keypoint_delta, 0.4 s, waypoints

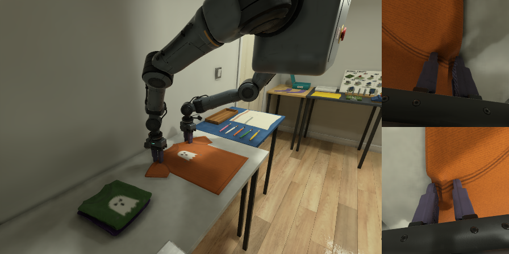R -29 539 1038, 0 100 0, 69 0 -73, 25. L -184 539 829, 0 100 0, -89 0 45, 25. Base. Camera 1393, -1 40 92, 100 3 0

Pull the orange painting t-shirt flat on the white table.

R502503499504500496494500507 L501502498506501498492501505 B500499500
